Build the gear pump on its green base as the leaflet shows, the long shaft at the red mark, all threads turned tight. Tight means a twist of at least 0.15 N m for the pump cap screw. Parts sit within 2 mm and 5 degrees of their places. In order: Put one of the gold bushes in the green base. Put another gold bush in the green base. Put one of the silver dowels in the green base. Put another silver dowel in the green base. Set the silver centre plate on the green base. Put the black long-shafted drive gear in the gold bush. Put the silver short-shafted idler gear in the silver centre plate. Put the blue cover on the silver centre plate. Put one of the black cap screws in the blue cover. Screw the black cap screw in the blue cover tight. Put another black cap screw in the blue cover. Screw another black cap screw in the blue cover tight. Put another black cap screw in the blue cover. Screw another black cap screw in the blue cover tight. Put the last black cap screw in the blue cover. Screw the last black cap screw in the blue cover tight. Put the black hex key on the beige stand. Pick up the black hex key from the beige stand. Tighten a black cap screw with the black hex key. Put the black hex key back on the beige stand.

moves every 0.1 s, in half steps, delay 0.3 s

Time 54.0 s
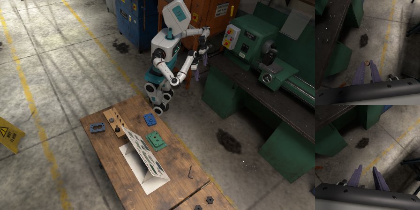C548 R604821615532594489468500405040e544791566 L633821670528594480441500419019e638775752

B570495421
B568495422
B567495424
B565496426
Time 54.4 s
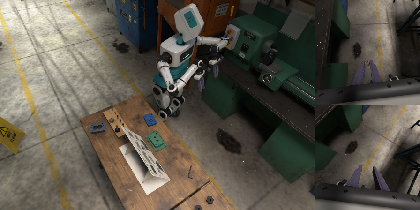C548 R608821579529594482446500416040e538791547 L650821625522594474423500437019e676775703

B562496430
B558497434
B554497437
B551497442
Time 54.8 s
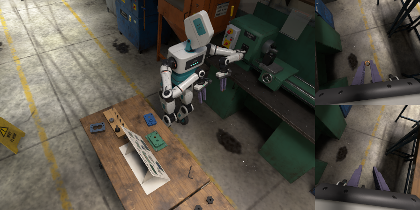C548 R604821545524594475427500431040e528791530 L655821579515594470410500457019e699775650

B547498447
R500500500 B542498453
B536498458
B531499465
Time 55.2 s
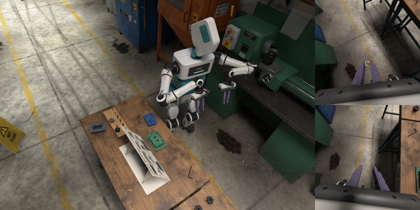C548 R595821518518594471415500447040e517791519 L651821542509594467403500475019e708775602

B525500471
R502500501 B520500478
L501500503 B514500484
R501500503 L501500503 B508500491
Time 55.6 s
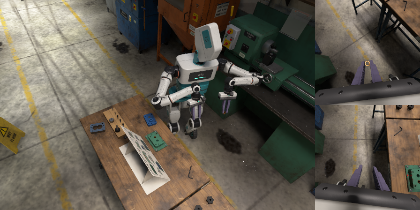C548 R585821501514594469409500459040e509791512 L644821517504594466401500489019e709775570

R501498503
L501498503
hold
hold
